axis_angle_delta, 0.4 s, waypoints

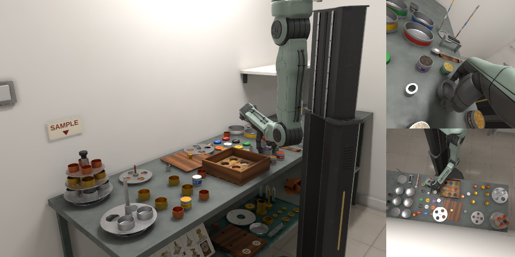R 2 -358 37, 0 0 -100, -100 -9 0, 33, tips 20 19 148, 20 90 150, 8 52 87, -14 48 77. Camera 683 1171 657, -17 -94 -28, -98 19 -4

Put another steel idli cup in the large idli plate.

position: 4.1 0.0 6.8; rotation: -0.01 0.00 1.00 11.1; gripper: 1.8; thumb: 0.1 1.1 -0.1; index: 0.1 -1.1 -0.1; middle: 0.0 0.0 -0.6; ring: 0.0 0.0 -0.4
